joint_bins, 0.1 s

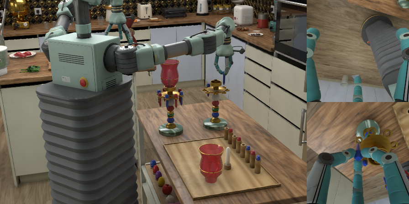R joints 96 39 -90 52 -128 117 -6, 625 -393 289, 0 0 -100, -94 34 0, 13, tips 0 -14 146, 13 7 146, -13 7 146. L joints 117 33 -86 104 -108 127 -61, 432 136 449, 0 0 -100, 0 -100 0, 142, tips 0 82 147, 71 -41 147, -71 -41 147. Torso joints 494. Base. Camera -1266 -1237 883, 77 53 -34, 55 -83 -4

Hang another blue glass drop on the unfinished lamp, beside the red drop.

124 129 130 130 128 124 131 1 128 128 128 128 128 128 128 128 128 128 128 128 128 128 128 128 255 128 128 128 128 128 128 128 128 128 128 128 128 128
